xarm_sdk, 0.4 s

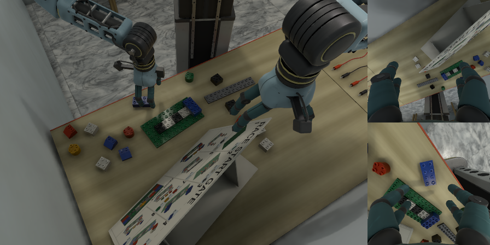R 209 -199 74, 0 1 -100, -98 22 0, 72, tips 19 -44 131, 19 44 131, -19 44 131, -19 -45 131. L 462 59 331, 0 0 -100, -2 -100 0, 112, tips 19 66 131, 19 -66 131, -19 -66 131, -19 66 131. Base. Camera 715 -125 792, -48 3 -88, 6 100 0
right.set_servo_cartesian([209.1, -199.2, 74.0, 179.9, 0.7, -102.6])
right.set_gripper_position(551)
right.move_thumb(18.7, -44.3, 130.8)
right.move_index(18.6, 44.3, 131.0)
right.move_middle(-18.6, 44.2, 131.0)
right.move_ring(-18.6, -44.8, 130.6)
left.set_servo_cartesian([462.1, 59.3, 330.9, -179.8, 0.2, -0.9])
left.set_gripper_position(850)
left.move_thumb(18.6, 66.1, 131.0)
left.move_index(18.6, -66.1, 131.0)
left.move_middle(-18.6, -66.1, 131.0)
left.move_ring(-18.6, 66.2, 131.0)
base.move(0.0, 0.0, 0.0)

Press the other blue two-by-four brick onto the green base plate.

right.set_servo_cartesian([202.0, -232.1, 44.0, 180.0, 0.0, -91.7])
right.set_gripper_position(549)
right.move_thumb(18.7, -44.8, 130.7)
right.move_index(18.6, 44.7, 130.6)
right.move_middle(-18.6, 44.8, 131.0)
right.move_ring(-18.6, -45.0, 130.8)
left.set_servo_cartesian([462.2, 60.1, 330.6, -179.8, 0.2, -0.9])
